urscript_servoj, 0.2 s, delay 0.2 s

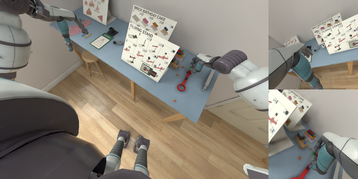R joints 67 62 -61 115 42 -58 52, 685 -255 137, 2 9 -100, 99 11 3, 2, tips 24 42 133, 27 72 135, 9 56 79. L joints 16 57 30 136 61 -96 24, 493 449 347, 0 0 -100, -100 0 0, 119, tips 21 14 152, 30 -130 154, 6 -130 154. Torso joints 496. Base. Camera 162 18 679, 39 13 -91, 31 -95 0
servoj([1.1721, 1.0737, -1.0686, 2.0052, 0.7322, -1.0082, 0.9039]) # right
rq_move(251) # right
set_thumb([0.024, 0.042, 0.133]) # right
set_index([0.027, 0.072, 0.135]) # right
set_middle([0.009, 0.056, 0.079]) # right
servoj([0.2856, 0.9921, 0.5208, 2.3675, 1.0721, -1.6819, 0.4225]) # left
rq_move(0) # left
set_thumb([0.021, 0.014, 0.152]) # left
set_index([0.030, -0.130, 0.154]) # left
set_middle([0.006, -0.130, 0.154]) # left
set_torso([0.496])
set_base([0.000, 0.000, 0.0000])

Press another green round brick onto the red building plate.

servoj([1.2589, 0.8600, -1.0678, 1.7705, 0.6694, -1.0992, 0.9400]) # right
rq_move(255) # right
set_thumb([0.025, 0.050, 0.129]) # right
set_index([0.028, 0.064, 0.132]) # right
set_middle([0.009, 0.056, 0.078]) # right
servoj([0.2844, 0.9897, 0.5229, 2.3670, 1.0729, -1.6811, 0.4210]) # left
set_base([0.000, 0.000, -0.0001])
